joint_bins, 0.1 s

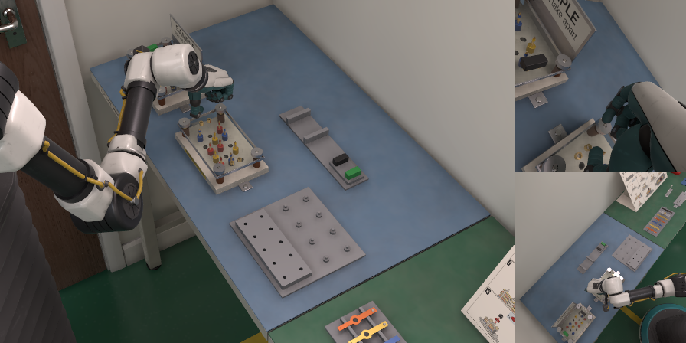R joints 12 18 90 2 -68 27, 504 -389 74, 0 0 -100, 90 -43 0, 19, tips 17 23 107, 17 71 108, 6 43 74, -10 40 66, -21 39 59. Torso joints 447. Base. Camera -648 -618 1145, 67 7 -74, 10 -99 -1

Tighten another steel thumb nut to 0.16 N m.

125 135 133 153 129 99 50 128 128 128 128 128 128 128 128 128 128 128 128 128 128 128 128 128 128 128
